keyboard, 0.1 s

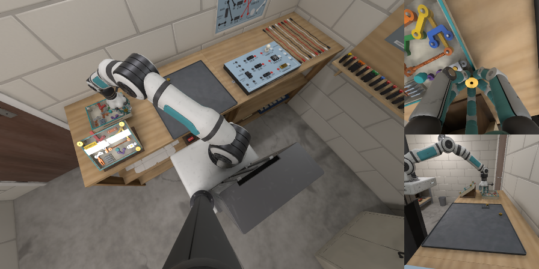R -494 761 465, 0 100 0, 67 0 -75, 19, tips 0 -17 146, 17 -5 147, 11 14 146, -10 14 146, -17 -6 147. Base. Camera 824, 0 93 36, 100 0 0

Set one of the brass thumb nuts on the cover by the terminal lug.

> f2 x15
